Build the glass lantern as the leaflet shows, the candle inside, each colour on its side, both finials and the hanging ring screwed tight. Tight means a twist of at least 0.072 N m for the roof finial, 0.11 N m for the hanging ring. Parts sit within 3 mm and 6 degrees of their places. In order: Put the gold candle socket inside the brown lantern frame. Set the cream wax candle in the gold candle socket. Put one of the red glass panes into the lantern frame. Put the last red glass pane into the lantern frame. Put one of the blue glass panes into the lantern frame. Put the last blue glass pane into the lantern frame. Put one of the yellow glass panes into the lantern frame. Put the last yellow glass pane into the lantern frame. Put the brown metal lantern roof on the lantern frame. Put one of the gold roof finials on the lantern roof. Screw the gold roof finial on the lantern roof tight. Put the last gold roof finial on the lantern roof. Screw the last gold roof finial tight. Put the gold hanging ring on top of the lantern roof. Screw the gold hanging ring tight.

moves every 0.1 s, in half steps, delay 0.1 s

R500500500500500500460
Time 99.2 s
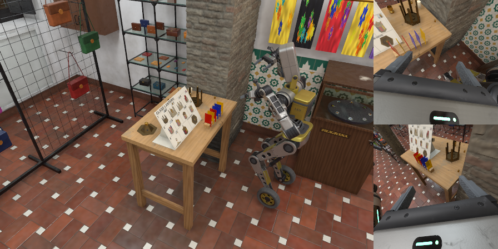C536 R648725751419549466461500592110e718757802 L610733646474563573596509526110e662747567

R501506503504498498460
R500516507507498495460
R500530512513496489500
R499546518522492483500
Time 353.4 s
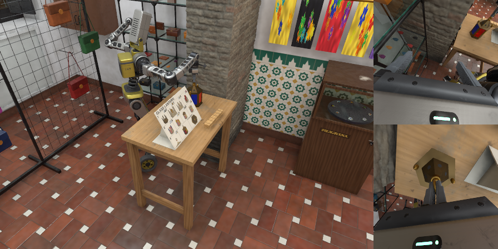C536 R517753743500600500491500400005e473719689 L407706883576563485474509404110e314720880

R500500500500598500500
R500500500500598500500
R500500500500600500500
R500500500500600500500
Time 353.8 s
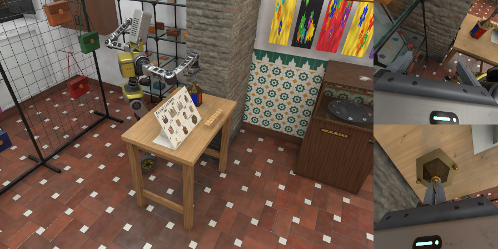C536 R517753743500600500432500427005e473718689 L407706883576563485474509404110e314720880

R500500500500598500500
R500500500500598500500
R500500500500598500500e499492502
R500500500500592500500
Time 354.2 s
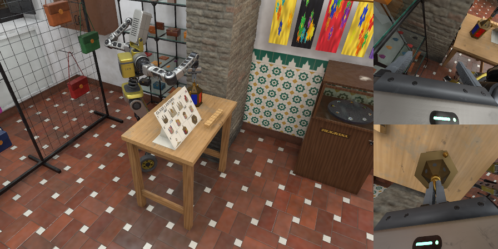C536 R517753743500600500400500503005e473718689 L407706883576563485474509404110e314720880

R500500500500558500500
R500500500500520500500
hold
hold
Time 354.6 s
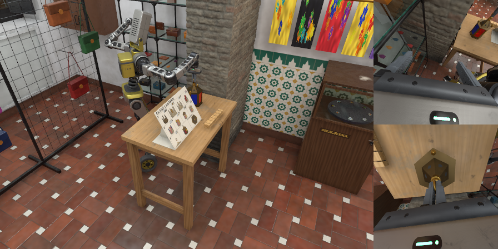C536 R517753743500600500407500537005e473718689 L407706883576563485474509404110e314720880

R500500500500500500540
R500500500500500500540
R500500500500500500539
hold
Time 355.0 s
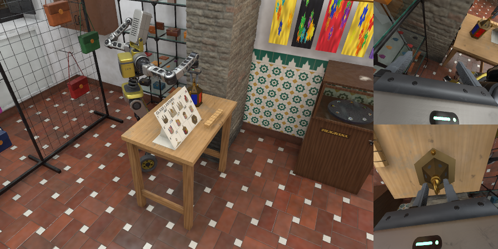C536 R517753743500600500407500537046e473718689 L407706883576563485474509404110e314720880

hold
hold
R500500500500476500500
R500500500500432500500
R500500500500400500500
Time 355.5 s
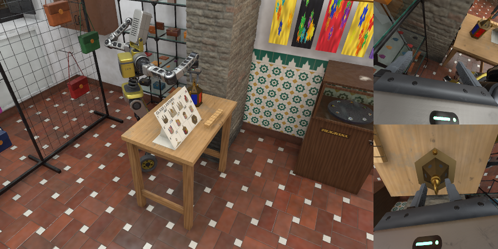C536 R517753743500600500403500523046e473718689 L407706883576563485474509404110e314720880

R500500500500392500500
R502500501500392500500
R502500501500392500500
R500500500500390500500
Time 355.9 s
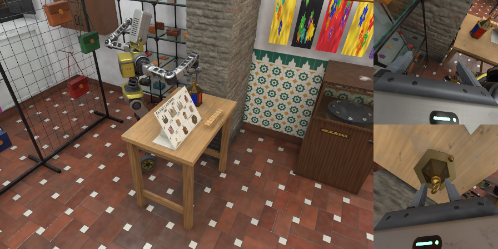C536 R517753743500600500417500445046e473718689 L407706883576563485474509404110e314720880

R500500500500390500500
R500500500500392500500e496494500
R500500500500392500500
R500498500501392498500
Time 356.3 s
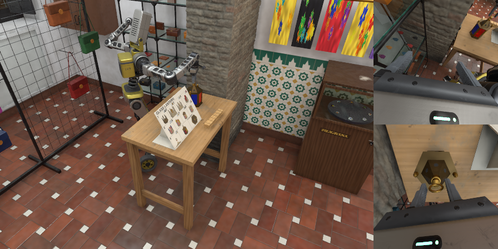C536 R517753743500600500495500400046e473718689 L407706883576563485474509404110e314719880

R500500500501390498500
R500500500500390500500
R500500500500392500500
R500500500500392500500
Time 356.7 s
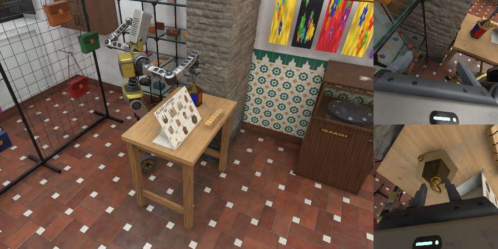C536 R517753743500600500571500429046e473719689 L407706883576563485474509404110e314719880

R500500500500392500500
R500500500500390500500
R500500500500390500500e499496497
R500500500500392500500
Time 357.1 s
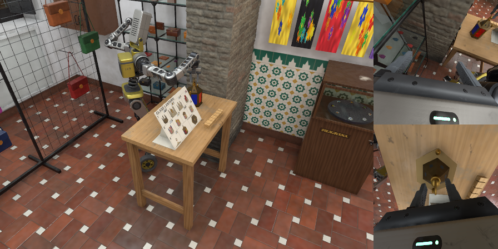C536 R517753743500600500600500495046e473719689 L407706883576563485474509404110e314719880

R500500500500392500500
R500502500500392500500
R500500500500390500500
R500500500500390500500
